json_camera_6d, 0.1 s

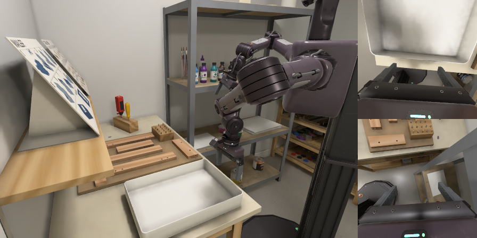R 250 -130 1201, -39 82 43, -30 -55 78, 110. L 203 210 839, 1 94 35, -45 -31 84, 110. Base. Camera 574, -1 -93 -36
{"right": {"position": [0.250, -0.130, 1.201], "rotation": [-0.872, -0.174, -0.457, -0.300, -0.548, 0.781], "gripper": 0.110}, "left": {"position": [0.203, 0.210, 0.839], "rotation": [-0.893, 0.166, -0.418, -0.449, -0.312, 0.837], "gripper": 0.110}, "base": [0.000, 0.000, 0.000]}

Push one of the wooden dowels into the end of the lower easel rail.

{"right": {"position": [0.250, -0.130, 1.201], "rotation": [-0.872, -0.175, -0.458, -0.300, -0.549, 0.780], "gripper": 0.110}, "left": {"position": [0.201, 0.232, 0.852], "rotation": [-0.893, 0.166, -0.418, -0.450, -0.316, 0.835], "gripper": 0.110}, "base": [0.000, 0.000, 0.000]}
